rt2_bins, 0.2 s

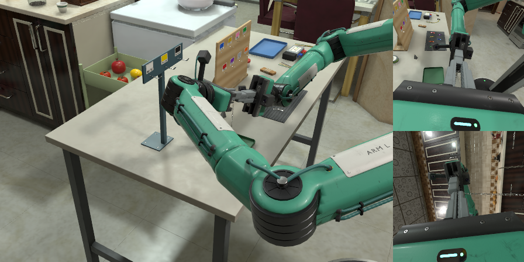R 565 39 298, 41 85 33, 16 29 -94, 1. L 574 59 316, -39 -86 -33, -91 42 -1, 11. Camera 371 952 811, 27 -78 -56, -94 -33 1

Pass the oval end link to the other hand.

0 128 128 128 128 128 128 255 128 128 130 127 128 128 254
